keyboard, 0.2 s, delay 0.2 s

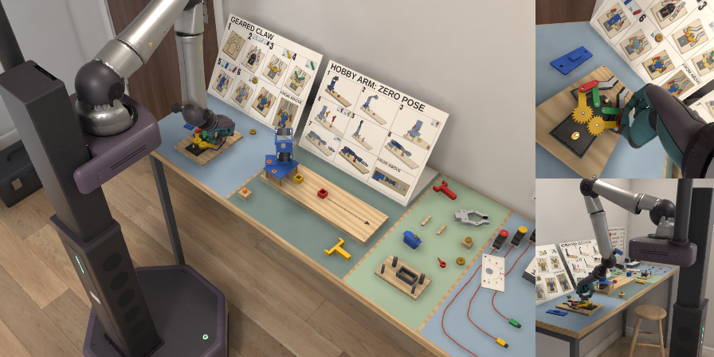R -196 1217 1364, 0 100 0, 51 0 86, 0, tips 17 40 106, 19 50 107, 7 45 63, -10 42 56, -22 42 51. Base. Camera 1248, -2 72 70, 100 3 0

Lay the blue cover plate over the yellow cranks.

> a1 r11
